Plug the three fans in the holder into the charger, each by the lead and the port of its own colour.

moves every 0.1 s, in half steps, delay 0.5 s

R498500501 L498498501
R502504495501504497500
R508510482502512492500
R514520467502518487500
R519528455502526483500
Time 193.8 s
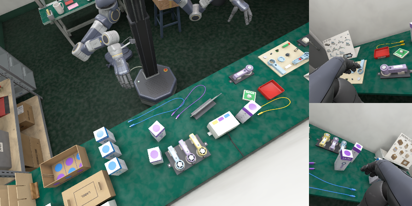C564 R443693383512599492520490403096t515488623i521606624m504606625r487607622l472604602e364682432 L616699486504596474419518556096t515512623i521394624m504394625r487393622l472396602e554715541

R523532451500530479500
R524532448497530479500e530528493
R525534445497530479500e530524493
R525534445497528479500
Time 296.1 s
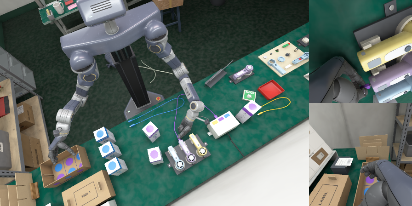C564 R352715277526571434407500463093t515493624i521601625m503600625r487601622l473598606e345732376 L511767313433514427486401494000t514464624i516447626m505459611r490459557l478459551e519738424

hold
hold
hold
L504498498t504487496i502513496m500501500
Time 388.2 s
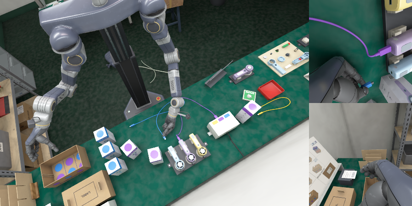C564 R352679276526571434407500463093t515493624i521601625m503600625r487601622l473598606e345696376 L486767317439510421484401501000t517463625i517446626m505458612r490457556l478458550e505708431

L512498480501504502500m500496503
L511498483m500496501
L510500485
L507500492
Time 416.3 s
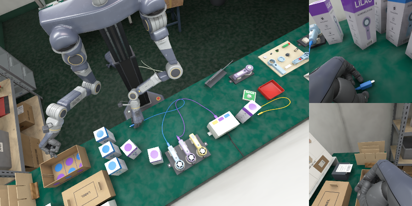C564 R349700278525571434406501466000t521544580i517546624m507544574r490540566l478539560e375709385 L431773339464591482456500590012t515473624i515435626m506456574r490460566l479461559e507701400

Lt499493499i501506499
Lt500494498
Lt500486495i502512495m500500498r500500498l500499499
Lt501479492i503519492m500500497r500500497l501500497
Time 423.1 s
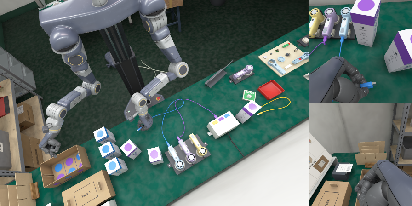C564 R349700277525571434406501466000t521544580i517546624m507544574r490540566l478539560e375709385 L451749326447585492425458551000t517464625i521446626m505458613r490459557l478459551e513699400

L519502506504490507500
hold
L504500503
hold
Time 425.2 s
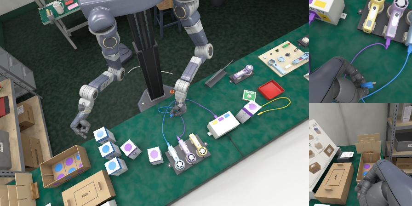C564 R387700303523571433405501469000t521544580i517546624m507544574r490540566l478539560e413709408 L504750350433573487427437527000t518464625i521446626m505458613r490459557l478459551e554702431

B499509499
hold
hold
hold
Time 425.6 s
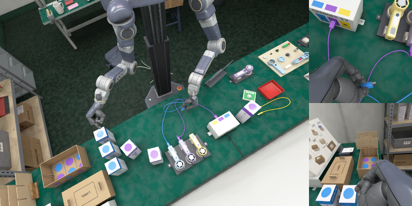C564 R405700314521571433405500470000t521544580i517546624m507544574r490540566l478539560e433709419 L522750359432573488427437528000t518464625i521446626m505458613r490459557l478459551e574702440

hold
hold
hold
hold
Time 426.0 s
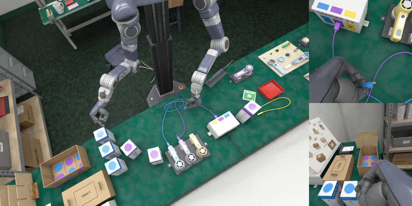C564 R407700316521571433404501470000t521544580i517546624m507544574r490540566l478539560e438709422 L525750361433573489427437528000t518464625i521446626m505458613r490459557l478459551e579702442

hold
L511502503503494505500
L528504505504486511500
L543506508505480518500
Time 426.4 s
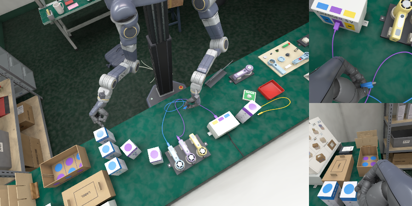C564 R407700316521571433405501470000t521544580i517546624m507544574r490540566l478539560e438709422 L525750361433573488427437528000t518464625i521446626m505458613r490459557l478459551e579702442

L553506510507476521500
L558508510510474522500
L558510510510474522500e496504530
L558510510508474523500e496504527
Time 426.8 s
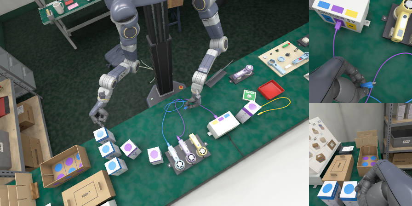C564 R407701316522571433405501470000t521544580i517546624m507544574r490540566l478539560e438709422 L527751361431571487428435525000t518464625i521446626m505458613r490459557l478459551e579702443

L558510510508472523500e495504523
L556510511508472523500
L555510509508474523500
L555510509506474524500
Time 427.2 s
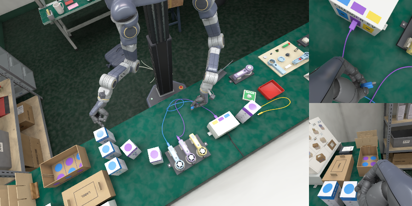C564 R407700316521571433405501470000t521544580i517546624m507544574r490540566l478539560e438709422 L538752362424561478437423508000t518464625i521446626m505458613r490459557l478459551e577705451

L555508509503474523500
L552510508503474523500
L551512506503474523500
L549516503500474525500
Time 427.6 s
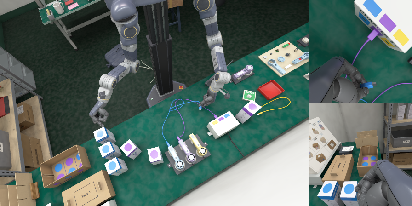C564 R407700316521571433405501470000t521544580i517546624m507544574r490540566l478539560e438709422 L550754363420548464452413491000t518464625i521446626m505458613r490459557l478459551e575706457

L548520501497474524500
L547524499496474523500
L545528496496474523500
L537528493494476519500
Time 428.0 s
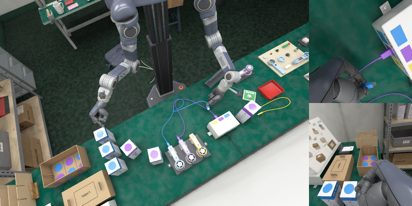C564 R407700316521571433405501470000t521544580i517546624m507544574r490540566l478539560e438709422 L562756363421535450471406480000t518464625i521446626m505458613r490459557l478459551e574706460

L530526493494480515500
L521522493494486510500
L515516494496490505500
hold
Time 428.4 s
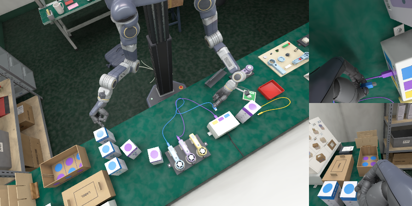C564 R407700316521571433405501470000t521544580i517546624m507544574r490540566l478539560e438709422 L573760362427520434494403478000t518464625i521446626m505458613r490459557l478459551e574706460

L501500502498498501500
hold
hold
hold
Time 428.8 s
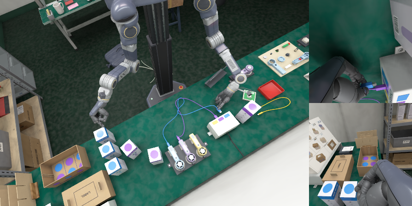C564 R407700316521571433405501470000t521544580i517546624m507544574r490540566l478539560e438709422 L580766360435510424507402482000t517464625i521446626m505458613r490459557l478459551e576706457

hold
L498500501
hold
L498498501
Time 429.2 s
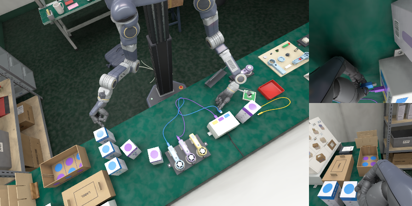C564 R407700316521571433405501470000t521544580i517546624m507544574r490540566l478539560e438709422 L580766359437508423508402483000t518464625i521446626m505458613r490459557l478459551e576706457

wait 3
L503500496502506499500
L507502492501512497500
L509500488500512496500
L509500488501510497500e531484477
L506498490e524486482
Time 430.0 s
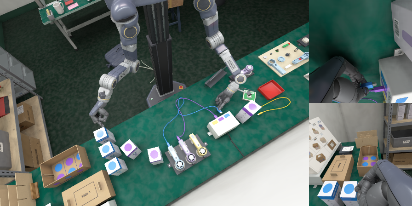C564 R407700316521571433405501470000t521544580i517546624m507544574r490540566l478539560e438709422 L580766359437508423508402483000t518464625i521446626m505458613r490459557l478459551e576706457

L503498494
hold
hold
hold
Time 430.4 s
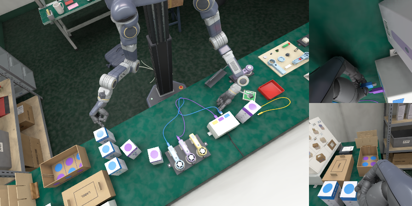C564 R407700316521571433405501470000t521544580i517546624m507544574r490540566l478539560e438709422 L581766357431510428505402482000t517464625i521446626m505458613r490459557l478459551e580704453

hold
L502500499
L504500495499502503500
L504498495
L504498498500500500500
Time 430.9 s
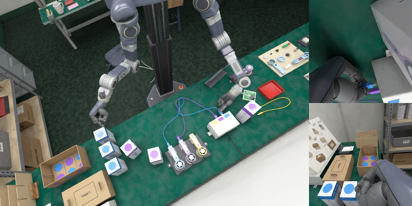C564 R407700316521571433405501470000t521544580i517546624m507544574r490540566l478539560e438709422 L582766356430511429504402481000t517464625i521446626m505458613r490459557l478459551e583702450

L504498498
L503496496
L504496495m500498501
L504498495m500497502
Lm500497503
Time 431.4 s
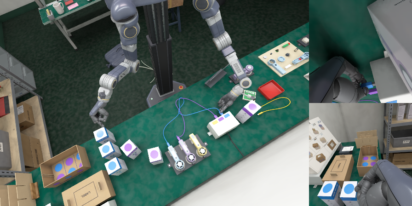C564 R407700316521571433405501470000t521544580i517546624m507544574r490540566l478539560e438709422 L583767355430510430505402481000t517464625i521446626m505458613r490459557l478459551e584701448

Lm500496503
Lm499497504
Lt505483494
L504496498
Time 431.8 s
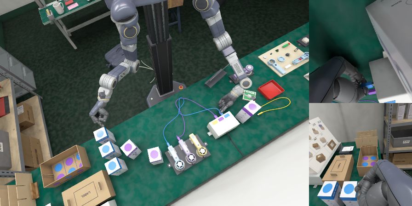C564 R407700316521571433405501470000t521544580i517546624m507544574r490540566l478539560e438709422 L583767354430510430505402481000t517464625i521446626m505458613r490459557l478459551e585701447

L506496494
L507496492
L509494491
L509494488
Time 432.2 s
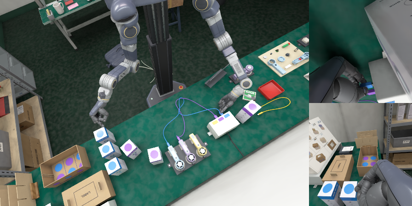C564 R407700316521571433405501470000t521544580i517546624m507544574r490540566l478539560e438709422 L583767354430510430505402481000t517463625i521445626m505457614r490459557l478459551e585700447

L511494487
L511494487
Lm500500499
L509494491m500500498
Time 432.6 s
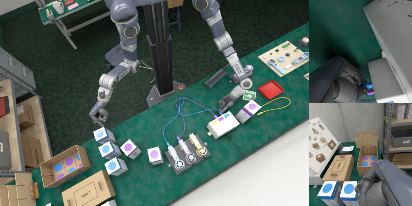C564 R407700316521571433405501470000t521544580i517546624m507544574r490540566l478539560e438709422 L583767354429510430505402481000t516463625i521445626m505457615r490459557l478459551e585700446

hold
L507494492m500499498
Lm500500499
hold
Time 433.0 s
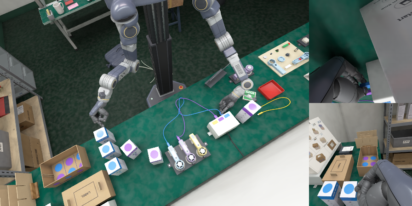C564 R407700316521571433405501470000t521544580i517546624m507544574r490540566l478539560e437709422 L584766353429510430505402480000t516463624i521445626m505457615r490459557l478459551e586699444

L504496495
L502498499m500501502
L501498502m500502502
L498498505m500501503
L497498506
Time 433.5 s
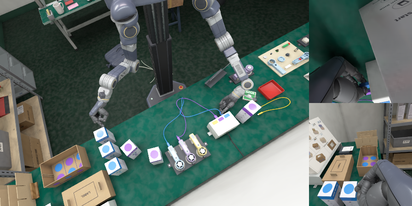C564 R407700316521571433405501470000t521544580i517546624m507544574r490540566l478539560e437709422 L584766352429510430505402480000t516462624i521444627m505456613r490459557l478459551e586699444

L496498509m500498502
Lt504483494m500497501
hold
L497500506
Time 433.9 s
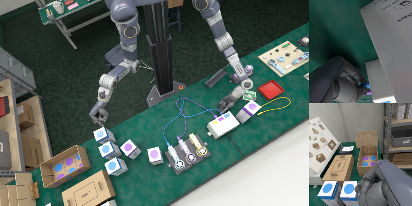C564 R407700316521571433405501470000t521544580i517546624m507544574r490540566l478539560e438709422 L584766353430510430505402481000t516462624i521445627m505458614r490459557l478459551e586700445

Lm500498500
Lt503487496i499514495
L498500505t501496499i500505499m500499500
L499500503t500501500i500499500m500501500
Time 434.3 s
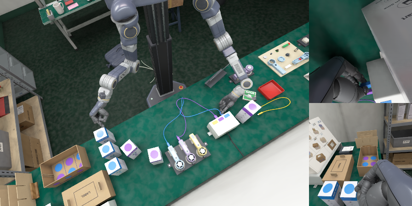C564 R407700316521571433405501470000t521544580i517546624m507544574r490540566l478539560e438709422 L584766353430510429505402481000t518463625i521445627m505459614r490459557l478459551e585700447

L499498503t500502500i500498500
L499496503t500503499i500497499m500501500
Lt500504499i500496499
L501498502t499508500i497490499m500505481r500500503l500500503
L509496509t498506500i495491499m501504474r500501504l500501503
L518494517497500499500i495495499m501500471r500501507l500502506
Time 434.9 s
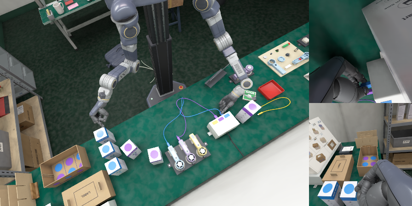C564 R407700316521571433405501470000t521544580i517546624m507544574r490540566l478539560e438709422 L584766353430510429505402481000t518464625i522444627m505457614r490459557l478459551e585700447

L522490529i496500500m501496481
L521486534500500500500i499501500m500497491r500500504l500500503
L514474529i498501500m500497494r500500502l501500502
L506462519i499501500r500500502
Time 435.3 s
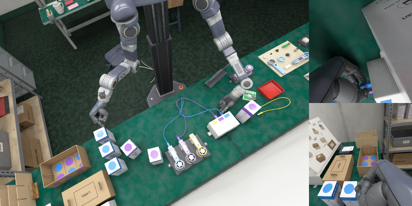C564 R407700316521571433405501470000t521544580i517546624m507544574r490540566l478539560e438709422 L584766353430510429505402481004t517468624i521438626m505460610r490459557l478459552e585700447

L500460512m500498497
L496466509l500500501e501502518
L497480506m500499499
hold
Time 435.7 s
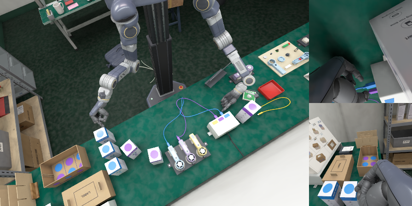C564 R407700316521571433405501470000t521544580i517546624m507544574r490540566l478539560e438709422 L588764358430510429505402482011t516472624i516433626m506459579r490460564l478461557e585701451

hold
hold
L512494500502506495500
L523492504505512488500
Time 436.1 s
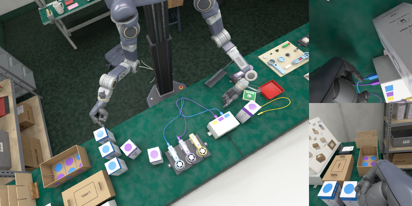C564 R407700316521571433405501470000t521544580i517546624m507544574r490540566l478539560e438709422 L589756361430510429504402482012t516472624i515434626m506457575r490460566l479461559e584702456

L533490507508518482500
L539490513508524477500
L539490517507526476500
L536494519506526474500
L533496523504526473500
